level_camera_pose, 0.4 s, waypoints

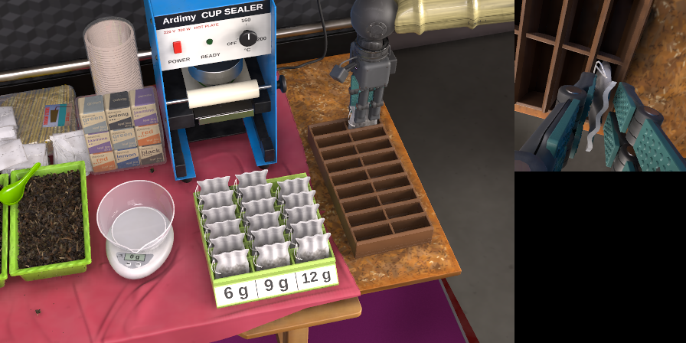R 189 1195 1236, -1 100 0, -24 0 97, 20. Base. Camera 1274, -2 74 67, 100 2 0
R547799559499600500476500597020 B500500500

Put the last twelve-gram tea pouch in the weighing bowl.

R547800559499600500476499597020
